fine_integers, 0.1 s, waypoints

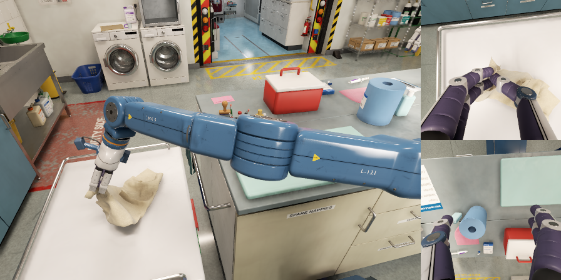R 546 -225 422, 0 0 -100, 0 100 0, 126, tips 0 -75 146, 12 74 147, -12 74 147. L 362 886 205, -3 49 -87, 99 -11 -9, 0, tips 0 7 146, 12 -3 147, -12 -3 148. Camera -136 678 676, 79 -15 -59, -21 -98 -3
54598,-22474,42248,-2,-31385,7,12610,0,-7488,14559,1151,7362,14674,-1152,7362,14674,36190,88595,20533,-20414,-17782,-4321,0,0,692,14574,1151,-330,14653,-1152,-279,14761

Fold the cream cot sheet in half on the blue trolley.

54679,-22464,42277,-2,-31400,0,12610,0,-7487,14560,1151,7360,14675,-1152,7360,14675,38594,89309,25929,-20292,-17682,-4833,0,0,-1106,13635,1152,888,14046,-1152,1281,13985
